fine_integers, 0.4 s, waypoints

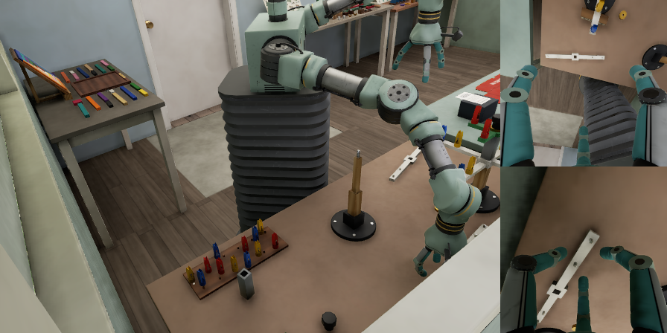R 487 -583 42, 0 0 -100, -77 64 0, 57, tips 0 -37 147, 32 18 146, -32 18 146. L 491 -45 385, 0 0 -100, 0 -100 0, 142, tips 0 82 147, 71 -41 147, -71 -41 147. Base. Camera 209 -1282 829, -22 81 -55, 98 19 -10
48724,-58303,4176,13311,-28435,37,5745,0,-3678,14663,3158,1844,14620,-3208,1807,14622,49132,-4462,38543,-31399,0,28,14210,0,8200,14658,7109,-4104,14653,-7108,-4103,14654,0,0,0

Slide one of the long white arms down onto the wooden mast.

48673,-58289,1705,13311,-28450,52,5782,0,-3736,14657,3162,1857,14613,-3219,1811,14615,49141,-4495,38541,-31396,1,24,14210,0,8202,14656,7110,-4105,14652,-7109,-4104,14653,-8,-5,-2
